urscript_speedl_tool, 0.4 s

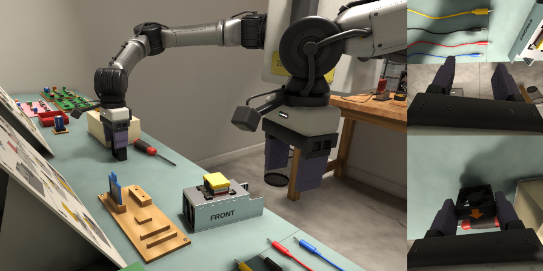R -251 309 806, 0 100 0, -62 0 78, 60. L 135 187 384, 1 100 0, -41 0 91, 60. Camera 368, 1 34 94, 100 -3 0

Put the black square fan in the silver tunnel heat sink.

speedl(in_tool([0.000, -0.003, -0.029, 0.00, 0.00, 0.00]), a=5) # right
rq_move(107) # right
speedl(in_tool([0.000, 0.000, 0.000, 0.00, 0.00, 0.00]), a=5) # left
rq_move(93) # left
